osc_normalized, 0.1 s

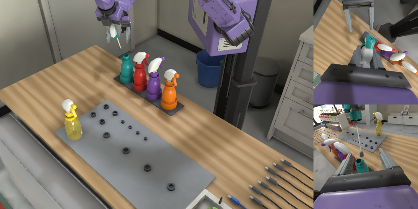R 493 -56 205, 24 92 -32, 97 -26 0, 76. L 509 36 301, -17 -35 -92, -86 50 -4, 29. Base. Camera 600 1220 945, -17 -72 -67, -98 22 0

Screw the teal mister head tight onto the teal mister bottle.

[-0.041, -0.003, -0.153, 0.020, -0.001, 0.054, -0.62, -0.047, -0.054, 0.037, 0.076, -0.056, -0.024, 1.00, 0.000, 0.000, 0.000]
